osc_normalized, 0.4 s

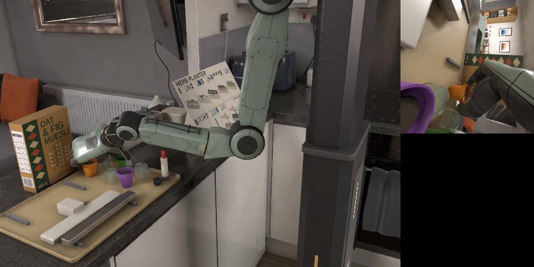R 633 178 59, 60 -48 -64, 63 77 0, 34, tips 20 19 149, 20 92 150, 8 52 90, -13 49 80. Base. Camera -299 975 603, 49 -79 -37, -86 -51 -4

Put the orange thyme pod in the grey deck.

[0.000, 0.000, 0.000, 0.000, 0.000, 0.000, 0.70, 0.001, 0.034, -0.006, 0.002, -0.039, -0.005, 0.000, 0.000, -0.017, 0.000, 0.000, -0.016, 0.000, 0.000, 0.000]
